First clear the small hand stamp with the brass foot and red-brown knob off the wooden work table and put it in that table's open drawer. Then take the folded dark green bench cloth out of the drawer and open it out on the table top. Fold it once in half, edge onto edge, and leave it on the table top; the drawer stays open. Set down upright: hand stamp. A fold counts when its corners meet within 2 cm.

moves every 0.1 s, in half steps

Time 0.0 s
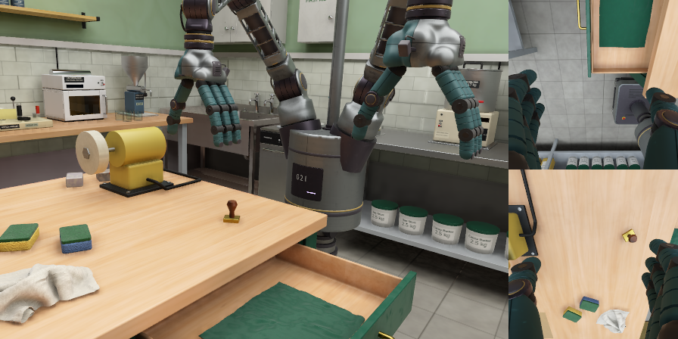C514 R458546546500600500578500438202t500381732i537616735m500616735r463616735e480430653 L581531462499600500422499563201t500620732i537383734m500383734r463383734e610428570

R500496504 L500496504t500499500i500501500m500501500r500501500
R498496514500504500500t500506500i500494500m500494500r500494500 L489500510t500494500i500506500m500506500r500506500
R497494531500510500500t500511500i500489500m500489500r500489500 L474504519t500488500i500512500m500512500r500512500
R494492554500520500500t500511500i500489500m500489500r500489500 L455508533t500489500i500512500m500512500r500512500
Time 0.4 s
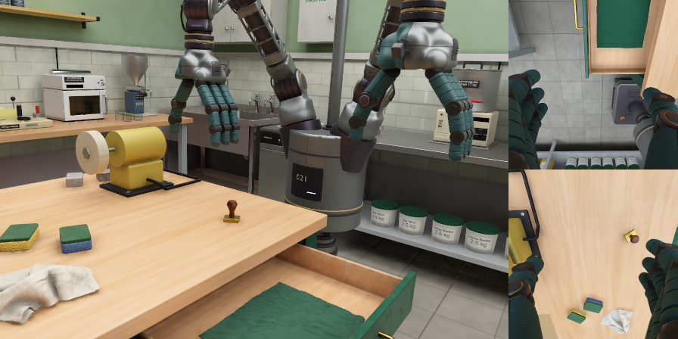C514 R457546550500600500575500434191t500389733i537608735m500608735r463608735e480429655 L577532464499600500422499563190t500611732i537392735m500392735r463392735e610428571

R491488575498528499500t500509499i500489499m500489499r500489499 L444510539t500490500i500511500m500511500r500511500
R490486587498532499500t500507499i500489499m500489499r500489499 L439514543t500493500i500511500m500511500r500511500
R489484594500534500500t500506500i500489500m500489500r500489500 L437516544t500494500i500511500m500511500r500511500
R491486594503536499500t500506500i500488500m500488500r500488500 L438518542t500494500i500511500m500511500r500511500
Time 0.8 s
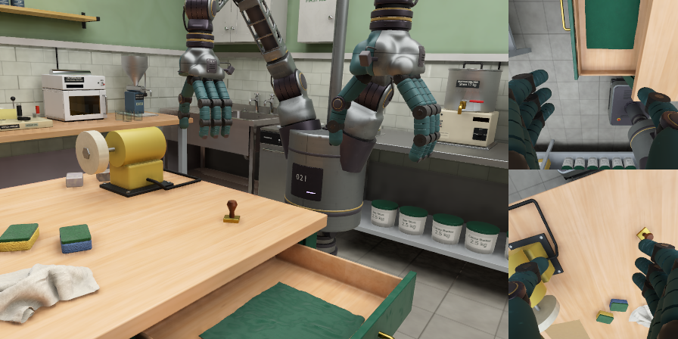C514 R455544568499600499556499417169t500397732i537594734m500594734r463594734e482420670 L565536473499600500422500562168t500602733i537406735m500406735r463406735e606425574

R491486594503536497500t500507500i500487500m500487500r500487500 L438518541t500493500i500511500m500511500r500511500
R490486596503536497500t500508500i500488500m500488500r500488500 L438516541t500492500i500511500m500511500r500511500
R490486596503536499500t500509499i500488500m500488500r500488500 L436516542t500491499i500511500m500511500r500511500
R490486596503536499500t500509499i500487500m500487500r500487500 L438516542t500491499i500512500m500512500r500512500
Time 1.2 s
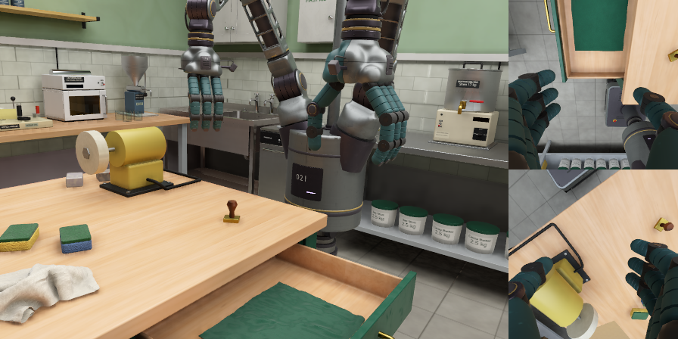C514 R453542585499600498535499406148t500405732i537581734m500581734r463581734e485412686 L553540480500600500422500563148t500594733i537418735m500418735r463418735e602423577

R491486594503536499500t500510499i500488500m500488500r500488500 L438516542t500491499i500512500m500512500r500512500
R490486596503536497500t500511500i500488500m500488500r500488500 L438516541t500490500i500512500m500512500r500512500
R490486596503536497500t500511500i500488500m500488500r500488500 L438516542t500490500i500512500m500512500r500512500
R488488595503536499500t500512500i500488500m500488500r500488500 L438516542500500500500t500489500i500512500m500512500r500512500
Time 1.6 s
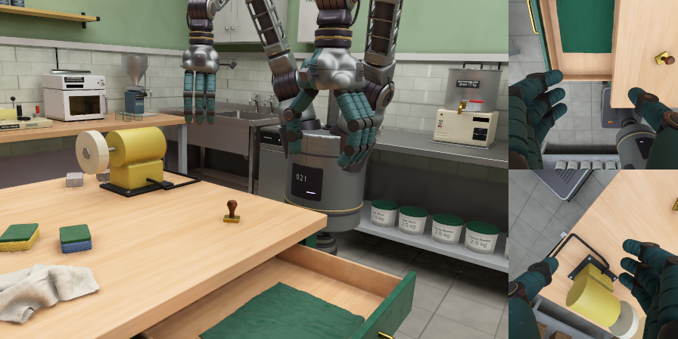C514 R451540607500600498505498400118t500418732i537564734m500564734r463564734e489407702 L539545489500600500422500562120t500582732i537434735m500434735r463434735e597423579

R488488595504536500500t500512500i500488500m500488500r500488500 L438516542t500489500i500512500m500512500r500512500
R490486596505536498500t500512500i500488500m500488500r500488500 L437516540t500488500i500512500m500512500r500512500
R491486594503536497500t500511500i500488500m500488500r500488500 L439518539t500489500i500512500m500512500r500512500
R491486594503536499500t500512500i500488500m500488500r500488500 L440518541t500488500i500512500m500512500r500512500
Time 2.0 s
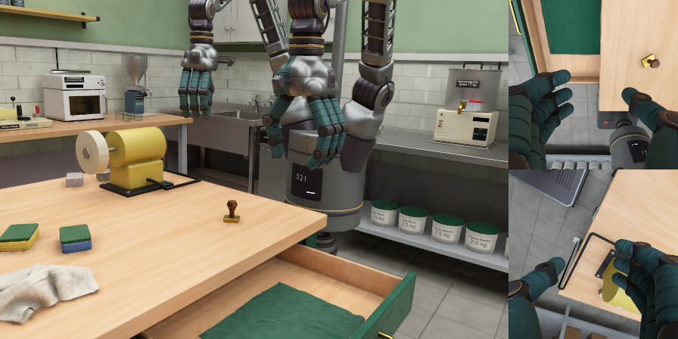C514 R449538624500600498481498402094t500430732i537552734m500552734r463552734e494405718 L527549496500600500422500562096t500571732i537446735m500446735r463446735e590423580

R490486596504536500500t500512500i500489500m500489500r500489500 L439518543t500488500i500512500m500512500r500512500
R490486596504536500500t500512500i500495500m500495500r500495500 L438516541t500488500i500512500m500512500r500512500
R491486594503536497500t500512500i500496500m500496500r500496500 L439516539t500488500i500506500m500506500r500506500
R491488590503534499500t500512500 L441518540t500488500i500505500m500505500r500505500
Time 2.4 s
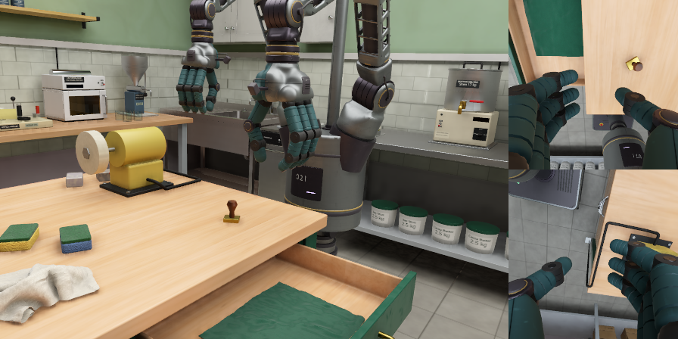C514 R447536647500600498453498412069t500445732i537542734m500542734r463542734e500404734 L512554505501600500422500562068t500556732i537460735m500460735r463460735e583424581

R491488584504532500500t500512500 L441520540t500488500
R493488569504526500500t500501500i500499500m500499500r500499500 L442524538t500488500e465514500
R495490550504518500500t500507498i500495499m500495499r500495499 L444528538499500502500t500498500i500502500m500502500r500502500e466516498
R499494528504510500500t500504500i500499500m500499500r500499500 L450530535t500493498i500505499m500505499r500505499
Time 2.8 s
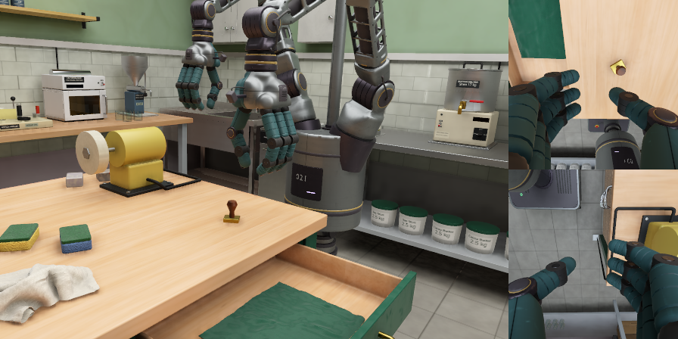C514 R445535660500600498438499421059t500453731i537539734m500539734r463539734e506405744 L500559514501600500422500562055t500546732i537462735m500462735r463463735e575427582

R500496511t500506499i500498500m500498500r500498500 L457532533t500496500i500501500m500501500r500501500
R500496500503500499500t500511498i500496499m500496499r500496499 L461532529t500494499i500502500m500502500r500502500
Rt500499500i500501500m500501500r500501500 L466534528t500490498i500503499m500503499r500503499
Rt500499501i500502500m500502500r500502500 L468536527t500501500i500498500m500498500r500498500
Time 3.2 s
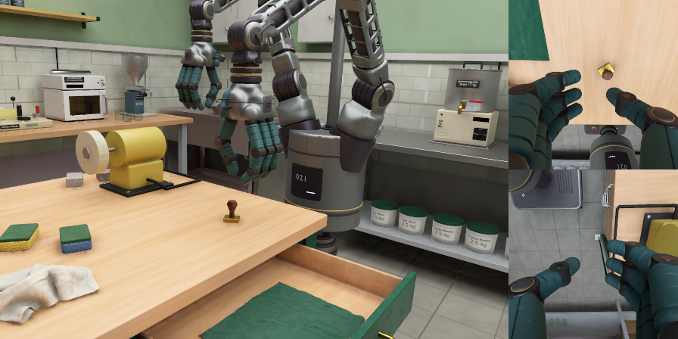C514 R445535660500600500438500422051t500459730i537538734m500538734r463538734e506405744 L491567520501600500422500562044t500538731i537466734m500466734r463466734e568430583

R504496502i500504501m500504501r500504501 L470538528t500500501
L473536525
L478530521
L485520513
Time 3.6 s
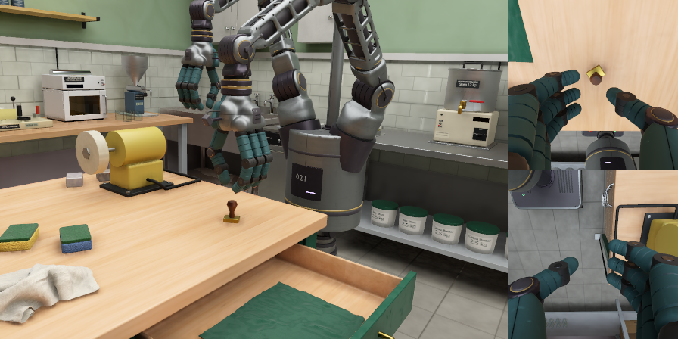C514 R445535660500600500438500422056t500456732i537541734m500541734r463541734e506405744 L485575524501600500422500562049t500540732i537463734m500463734r463463734e562433583

L496506505499500502500
hold
hold
L504496502
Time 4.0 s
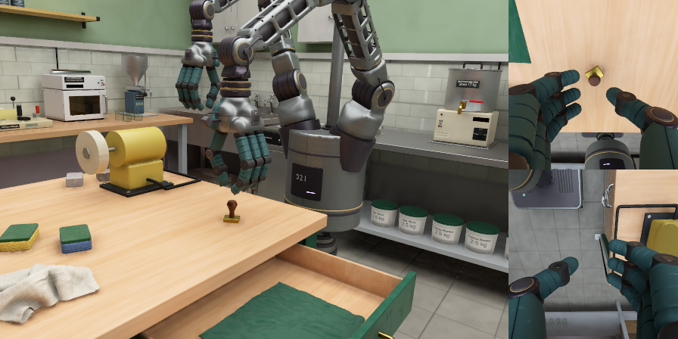C514 R445535660500600500438500422056t500456732i537541735m500541735r463541734e506405744 L485575525500600500422500562049t500540732i537463734m500463734r463463734e562433583

hold
hold
R504494500 L505494502
R506492501
hold
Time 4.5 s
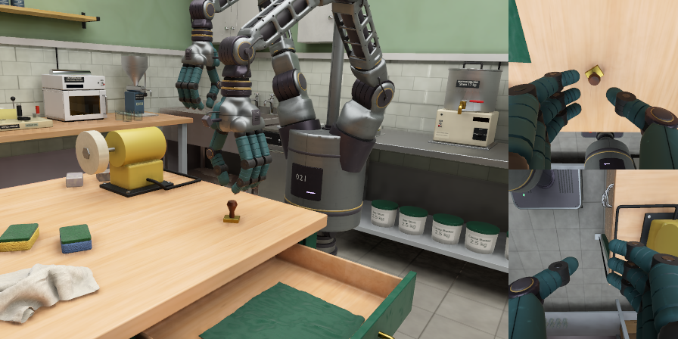C514 R445534660500600500438500422056t500456732i537541735m500541735r463541735e506405744 L485575525500600500422500562049t500540732i537463734m500463734r463463734e562432584

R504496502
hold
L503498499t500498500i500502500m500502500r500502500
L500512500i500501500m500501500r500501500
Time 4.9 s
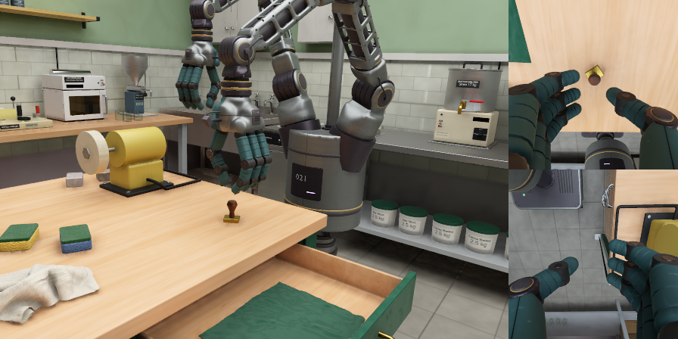C514 R445534660500600500438500422056t500456732i537541735m500541735r463541735e506405744 L485575525500600500422500562048t500540732i537463734m500463734r463463734e562432583

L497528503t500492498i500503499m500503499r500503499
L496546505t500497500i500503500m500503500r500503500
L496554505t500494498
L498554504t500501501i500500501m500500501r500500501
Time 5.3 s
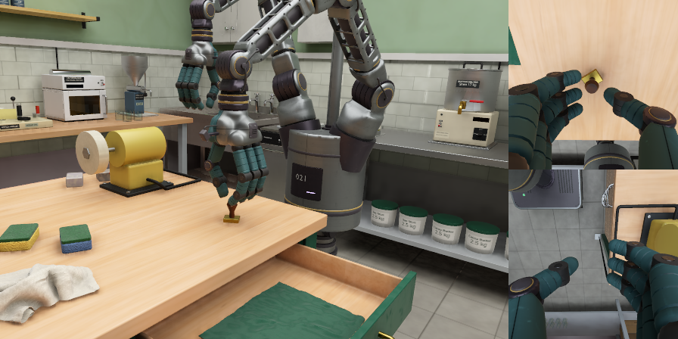C514 R445534660500600500438500422056t500456732i537541735m500541735r463541735e506405745 L483586526501600500422500562040t500534731i537466734m500466734r463466734e558437582

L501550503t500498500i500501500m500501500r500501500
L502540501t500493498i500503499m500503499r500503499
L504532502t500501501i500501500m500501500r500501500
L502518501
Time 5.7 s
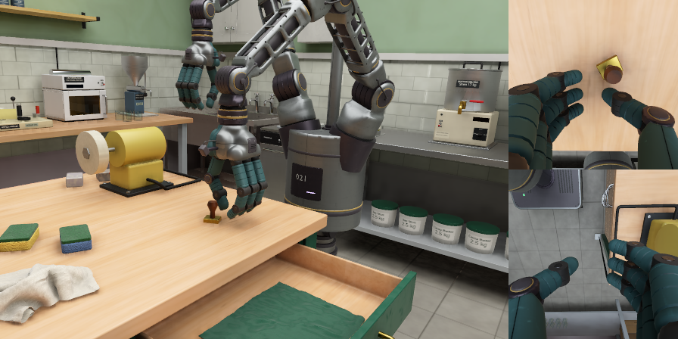C514 R445534660500600500438500422056t500456732i537541735m500541735r463541735e506405745 L483595526500600500422500562036t500532731i537467734m500467734r463467734e555441580

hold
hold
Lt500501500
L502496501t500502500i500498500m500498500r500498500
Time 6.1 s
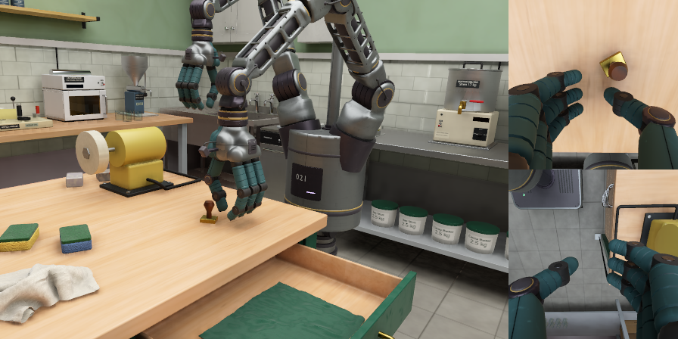C514 R445534660500600500438500422056t500456732i537541735m500541735r463541735e506405745 L483595526500600500422500562040t500535732i537467734m500467734r463467734e555441580

L489496510
L473496521
L458496525
L452498520e468524503
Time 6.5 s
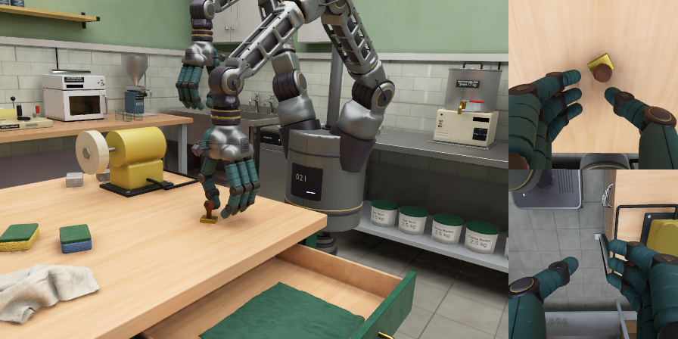C514 R445534660500600500438500422056t500456732i537541735m500541735r463541734e506405745 L478595529500600500422500562043t500537732i537465734m500465734r463465734e551442581

L452498499
L459498473
L470498463
L477498468
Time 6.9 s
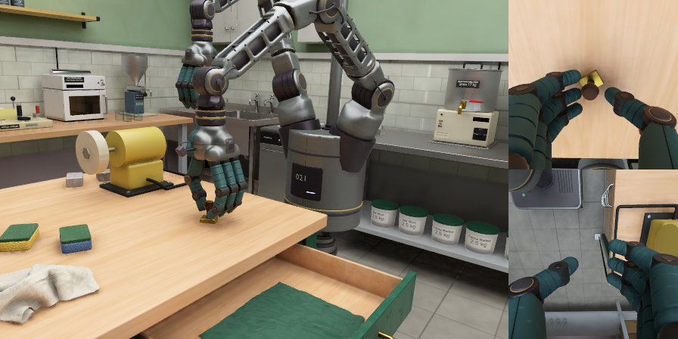C514 R445534660500600500438500422056t500456732i537541735m500541735r463541735e506405745 L469595526501600500422501562044t500537732i537465734m500465734r463465734e546449580

L488496482
L498496495
hold
hold
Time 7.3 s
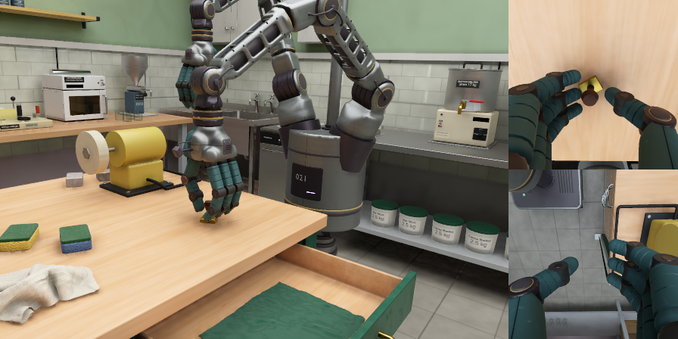C514 R445534660500600500438500422056t500456732i537541735m500541735r463541735e506405745 L467595523500600500422500562044t500537732i537465734m500465734r463465734e545451579

hold
hold
L503496499
hold
L503496499
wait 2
L504498500t500497500i500502500m500502500r500502500
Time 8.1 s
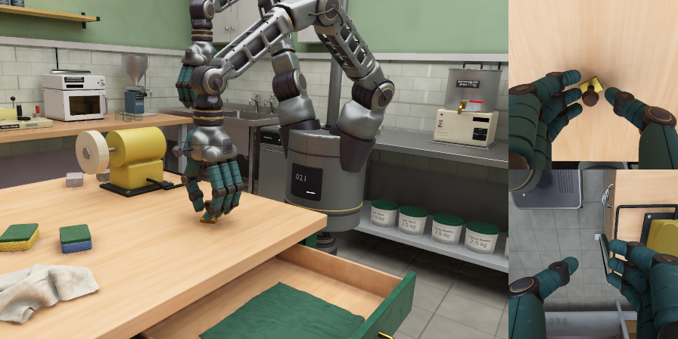C514 R445534660500600500438500422056t500456732i537541735m500541735r463541735e506405745 L467595523500600500422500562044t500537732i537465734m500465734r463465734e545451579

L505498498t500494500i500505500m500505500r500505500
L505496498
Lt500494500i500505500m500505500r500505500
Lt500494500i500505500m500505500r500505500
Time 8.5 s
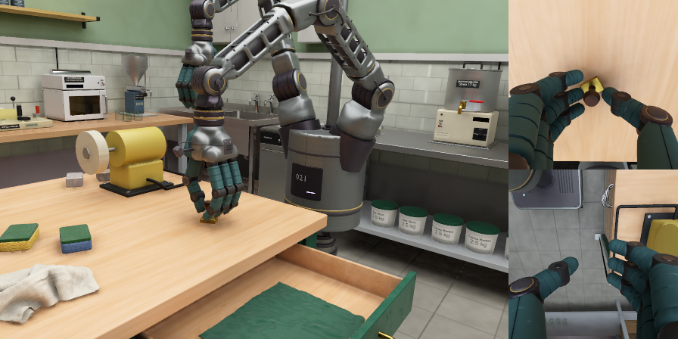C514 R445534660500600500438500422056t500456732i537541735m500541735r463541735e506405745 L467595523500600500422500562032t500531732i537470734m500470734r463470734e545451579

Lt500495500i500505500m500505500r500505500
Lt500495500i500505500m500505500r500505500
Lt500495500i500505500m500505500r500505500
Lt500495500i500505500m500505500r500505500
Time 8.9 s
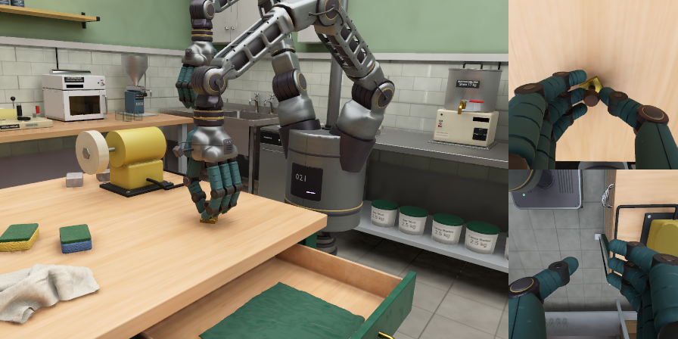C514 R445534660500600500438500422056t500456732i537541735m500541735r463541735e506405745 L467595523500600500422500562022t500526732i537476734m500475735r463476734e545451579

Lt500495500i500505500m500505500r500505500
Lt500495500i500505500m500499500r500505500
Lt500499500i500505500r500505500
Li500505500r500505500
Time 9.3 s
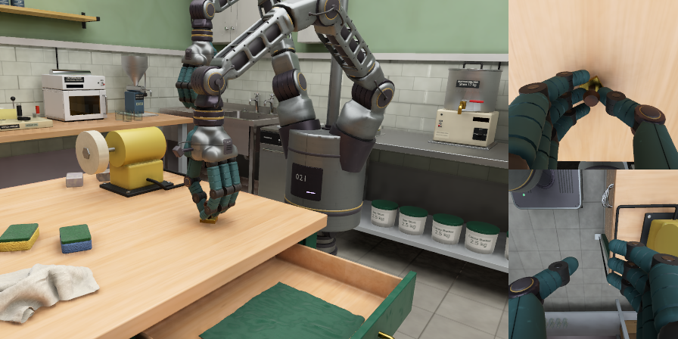C514 R445534660500600500438500422056t500456732i537541735m500541735r463541735e506405745 L467595523500600500422500562018t500522732i537482735m500475735r463482735e545451579

Li500505500r500505500
Li500505500r500505500
Li500505500m500501500r500505500
Li500505500r500505500
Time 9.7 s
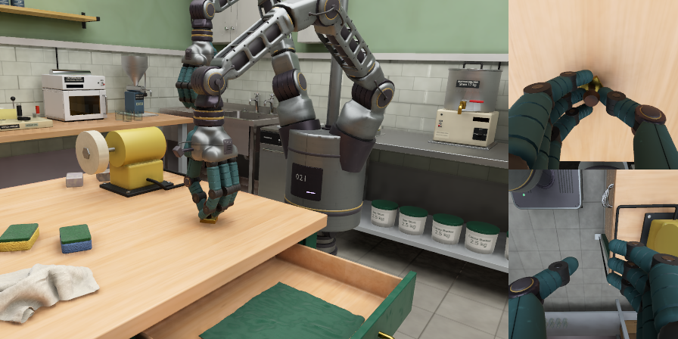C514 R445534660500600500438500422056t500456732i537541735m500541735r463541735e506405745 L467595523500600500422500562018t500522732i537488735m500475735r463488735e545451579

Lt500497499i500500499m500502500r500500499
Lt500494498i500501499m500504499r500501499
Lt500492498i500501499r500501499
L504494500t500493498
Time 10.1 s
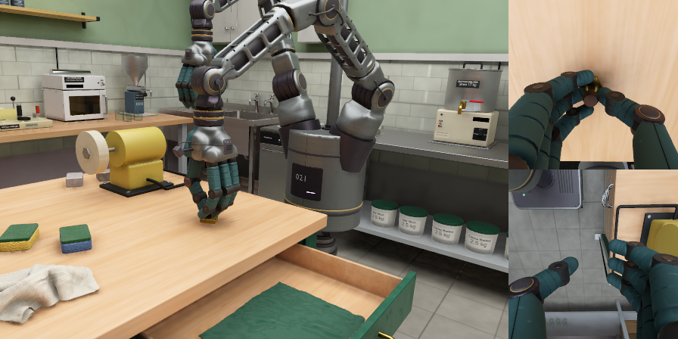C514 R445534660500600500438500422056t500456732i537541735m500541735r463541735e506405745 L467595523500600500422500562015t500519732i537489734m500476735r463489734e545451579

L504480500m500504499
L508460497i500501500m500506498r500501500
L526442492
L549434482m500507498
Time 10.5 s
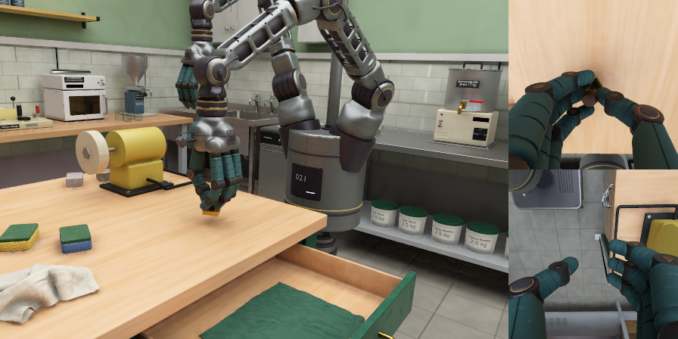C514 R445534660500600500438500422056t500456732i537541735m500541735r463541735e506405745 L470587521500600499422500562014t500518731i537491733m500475735r463491733e548447580

L575450470
R504496500 L592476460
L601496455
L601498455
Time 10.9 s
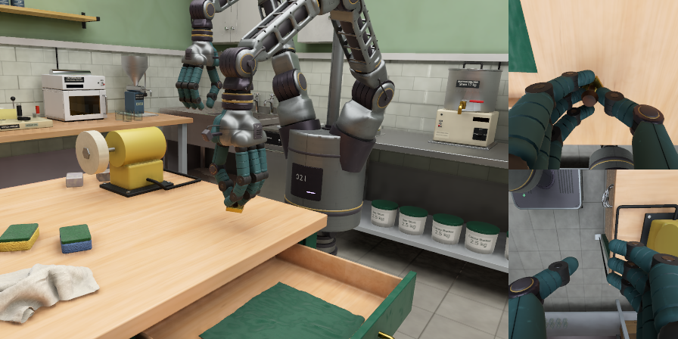C514 R446534660500600500438500422056t500456732i537541735m500541735r463541735e506405744 L486583514499600499422500562014t500518731i537491733m500475735r463491733e560439578

L602496458e556490472
L602496458
L602496458
L602496458
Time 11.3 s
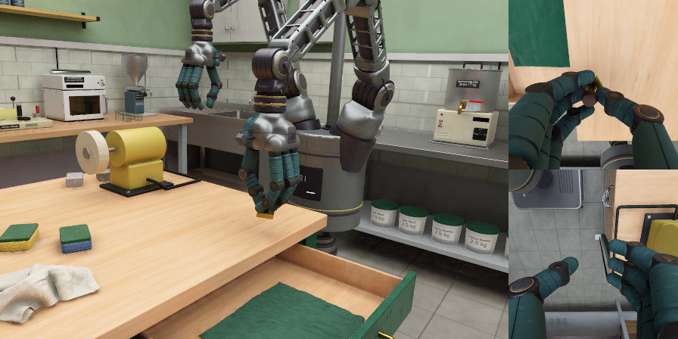C514 R446534660500600500438500422056t500456732i537541735m500541735r463541734e506405744 L507583505499600499422500562014t500518731i537491733m500475735r463491733e573436573

L601496459
L599496459
L599498459
L599496459
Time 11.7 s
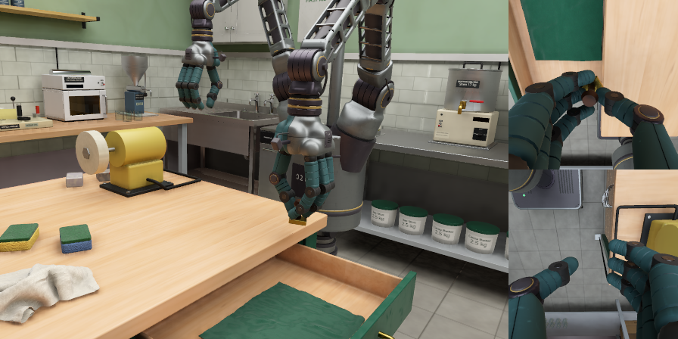C514 R446534660500600500438500422056t500456732i537541735m500541735r463541735e506405744 L530583495499600500422500562014t500518731i537491733m500475735r463491733e584434570

L601498459501500498500
L599498459
L598506460
L594516461i500501500m500508497r500501500e540518474
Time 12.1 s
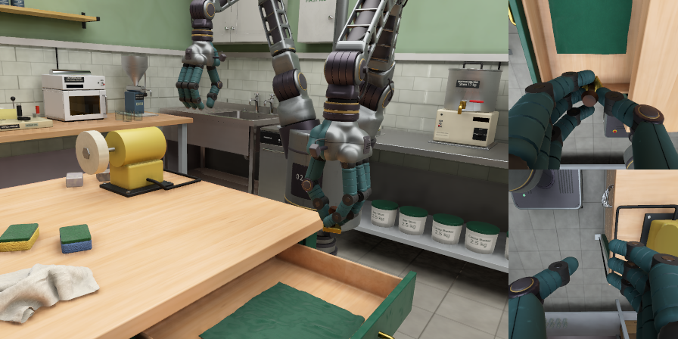C514 R446534660500600500438500422056t500456732i537541735m500541735r463541735e506405744 L551585486500600500422500563014t500518731i537491733m500475735r463491733e594434567

L583542467
L567566473
L540588485
L518596495
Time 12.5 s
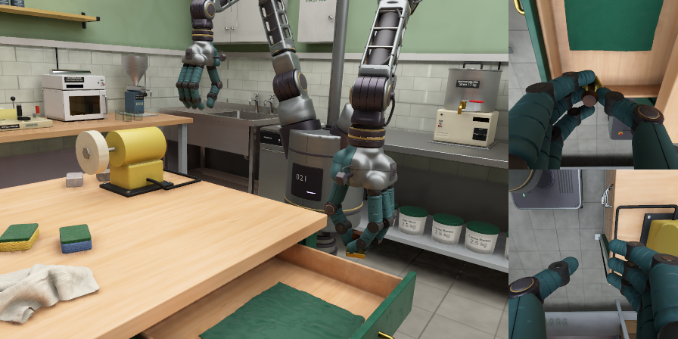C514 R446534660500600500438500422056t500456732i537541735m500541735r463541735e506405745 L562598481500600501422499563014t500518731i537491733m500476735r463491733e599441559

L504600502
R500498504 L501598503
L498586504
L498568504
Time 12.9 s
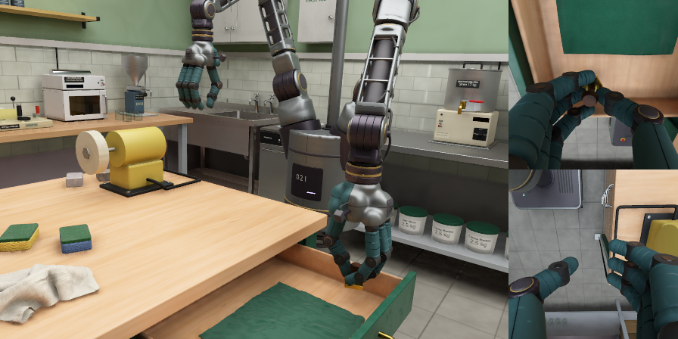C514 R446534660500600500438500422056t500456732i537541735m500541735r463541735e506405745 L563619480500600501422499562014t500518731i537491733m500476735r463492733e594453552

L498546504
L498528504
L498518504
L501516503
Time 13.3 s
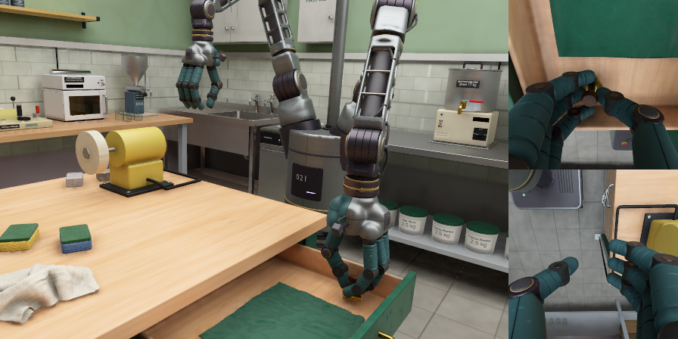C514 R446534660500600500438500422056t500456732i537541735m500541735r463541735e506405745 L563627481500600500422500562014t500518731i537492733m500476735r463492733e592458549

L501510503
hold
hold
hold
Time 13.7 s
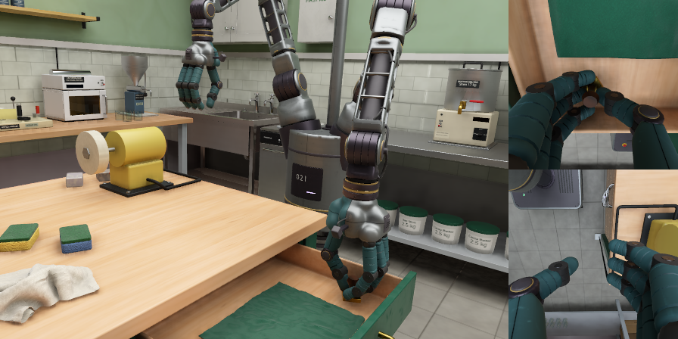C514 R446534660500600500438500422056t500456732i537541735m500541735r463541735e506405745 L563629481500600500422500562012t500518731i537492733m500477734r463492733e592458549

L500496500
hold
L502500501
L501502503
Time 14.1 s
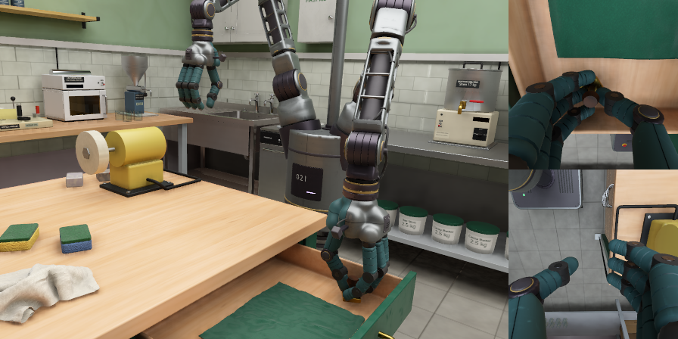C514 R446534660500600500438500422056t500456732i537541735m500541735r463541735e506405745 L563629480500600500422500562012t500518731i537492733m500478734r463492733e592459549

L501502503
hold
hold
L502496501
hold
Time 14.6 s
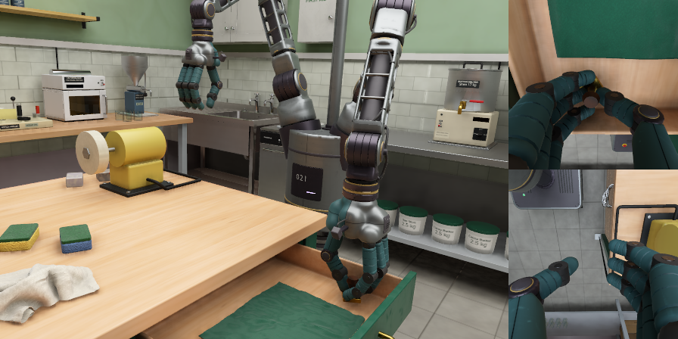C514 R446534660500600500438500422056t500456732i537541735m500541735r463541735e506405744 L563629481500600500422500562011t500518731i537492733m500478734r463492733e592459549

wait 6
Lt500497499m500503499
Lt500499500m500501500
Lt500501500i500499500m500499500r500499500
Lt500501500i500498500m500499500r500498500
Lt500502500i500497500m500498500r500497500
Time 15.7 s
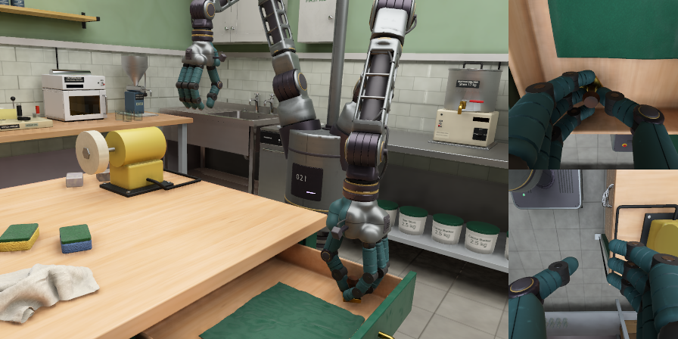C514 R446534660500600500438500422056t500456732i537541735m500541735r463541735e506405745 L563629481500600500422500562013t500519732i537491733m500477734r463491733e592459549

Lt500503500i500497500m500497500r500497500
Lt500507500i500492500m500494500r500492500
Lt500514500i500483501m500489500r500483501
Lt500521500i500481501m500484500r500481501
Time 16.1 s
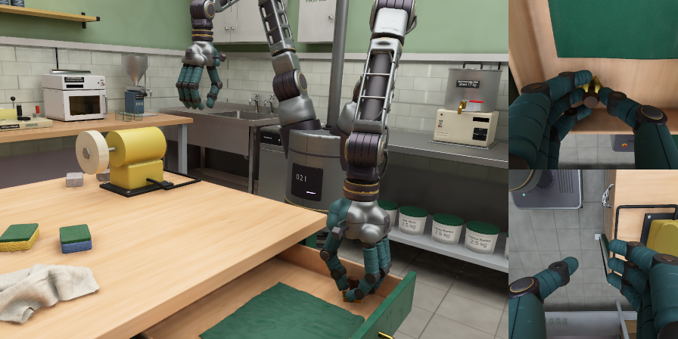C514 R446534660500600500438500422056t500456732i537541735m500541735r463541735e506405745 L563629480500600500422500562025t500525732i537483734m500471734r463483734e592459549

Lt500514500i500482501r500482501
Lm500493500
Lt500501500i500494500m500499500r500494500
Lm500503500
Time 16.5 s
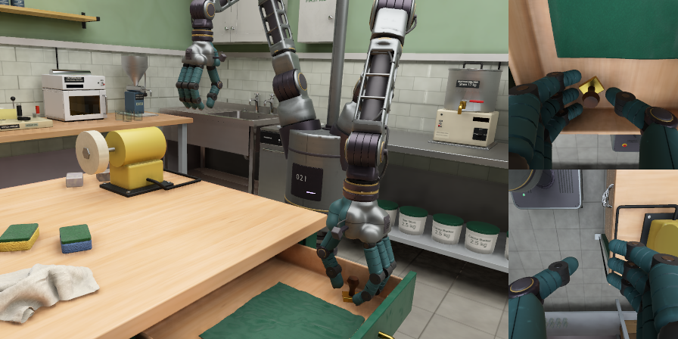C514 R446534660500600500438500422056t500456732i537541735m500541735r463541735e506405745 L563629480500600500422500562051t500539732i537465735m500459734r463465735e592459549

Lm500504500
Lm500504500
hold
hold
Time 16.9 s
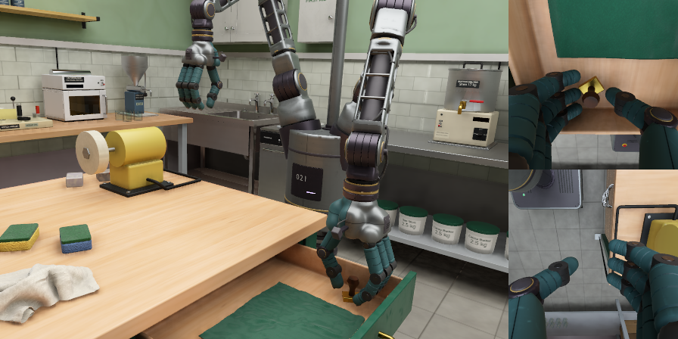C514 R446534660500600500438500422056t500456732i537541735m500541735r463541735e506405745 L563629480500600500422500562046t500539732i537465734m500464734r463465734e592459549

hold
hold
L498496504
hold
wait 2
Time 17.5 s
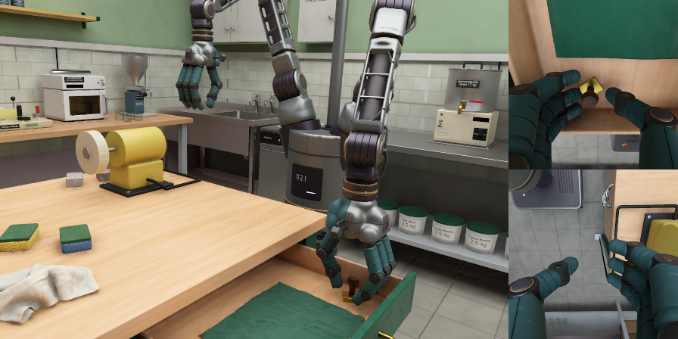C514 R446534660500600500438500422056t500456732i537541735m500541735r463541735e506405745 L562629481500600500422500562046t500539732i537465734m500464734r463465734e592459549

L501476503
L499454502
L498424499500498500500
L496410500500494500500t500503500i500497500m500497500r500497500
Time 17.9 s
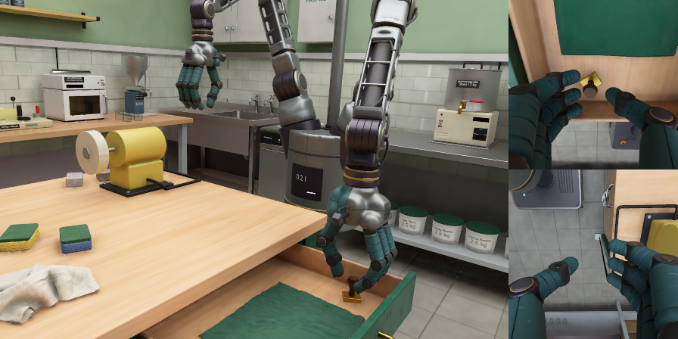C514 R446534660500600500438500422056t500456732i537541735m500541735r463541735e506405744 L562621481500600499422500562046t500539732i537465734m500464734r463465734e593453552

L485428500500482500500t500509500i500491500m500491500r500491500
L472460503503470499500t500511500i500489500m500489500r500489500
R500498500 L466488503503462499500m500492500
L463496499501460498500
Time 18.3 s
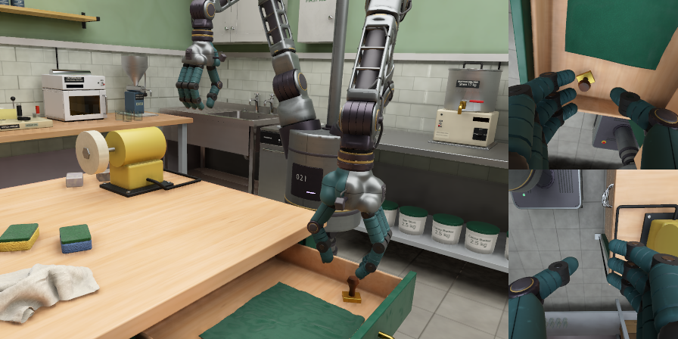C514 R446534660500600500438500422056t500456732i537541735m500541735r463541735e506405744 L557612481500600500409500542066t500549732i537454735m500454734r463454735e590448556

L464496502500462500500
L466494503498462499500
L469494501498462499500
L466496503498464499500
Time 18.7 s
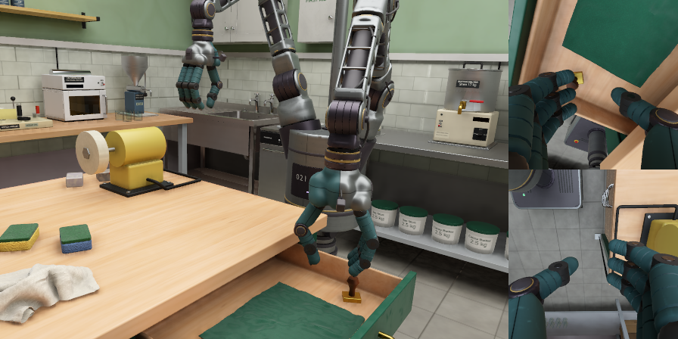C514 R446534660500600500438500422056t500456732i537541735m500541735r463541735e506405745 L550611481500600500402500518068t500550732i537453734m500453734r463453734e581450557

L467496501498464499500
L464496502499464502500
L467496501499462502500e471514502
L469494501498462499500e470512504
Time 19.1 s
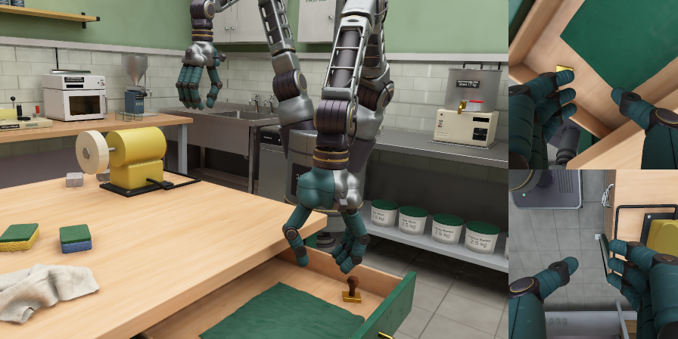C514 R446534660500600500438500422056t500456732i537541735m500541735r463541735e506405745 L542611481500600500401500486068t500550732i537453734m500453734r463453734e575451559

L469496501498464499500e464514506
L466500503498464499500
L469510501498462499500
L468518503497462501500
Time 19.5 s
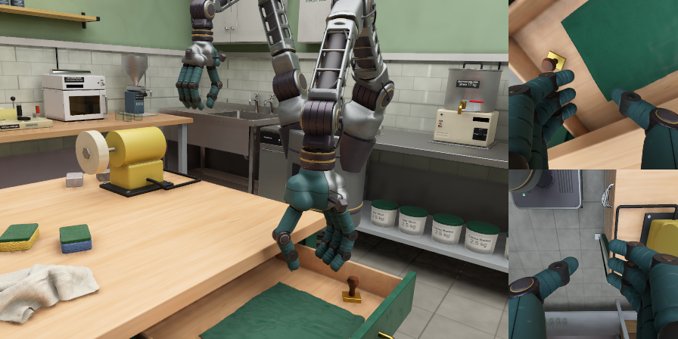C514 R446534660500600500438500422056t500456732i537541735m500541735r463541735e506405745 L535613481501600500409501459068t500550732i537453734m500453734r463453734e567454561

L472528505497464501500
L473534506499464502500
L476534505500466500500
L477530503498470499500
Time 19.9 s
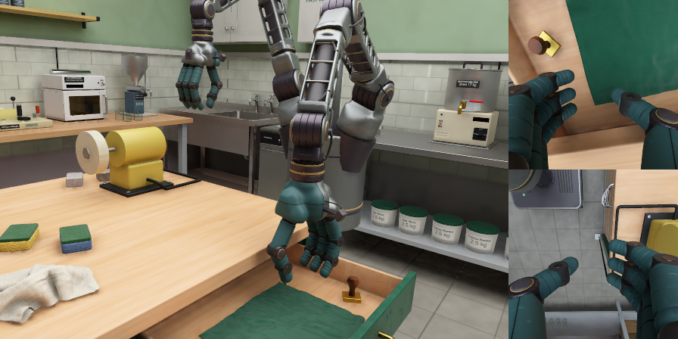C514 R446534660500600500438500422056t500456732i537541735m500541735r463541735e506405745 L529620482500600501423501437068t500550732i537453734m500453734r463453734e559460561

L481522505497476501500
L489514504497484501500
L497504503497492501500
L499500502
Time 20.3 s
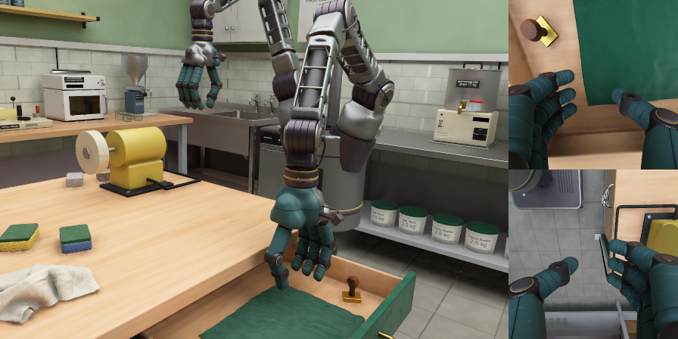C514 R446534660500600500438500422056t500456732i537541735m500541735r463541735e506405745 L527623482500600500430500429068t500550732i537453734m500453734r463453734e555463562

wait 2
L502496501
L499498502
L492510503
L485524504
